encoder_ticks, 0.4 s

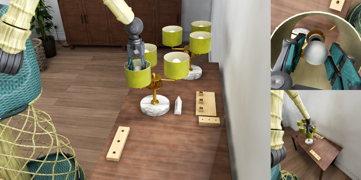R joints 147 -5 -14 117 20 -33 105, 649 -308 319, 0 -1 -100, -75 66 0, 51. Torso joints 688. Base. Camera 144 -1369 937, 35 77 -53, 89 -46 -7
3721,1992,1893,3377,2276,1668,3247,51,688,0,0,2048

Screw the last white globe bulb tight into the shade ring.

3740,2104,1971,3376,2025,1685,2888,51,688,0,0,2048
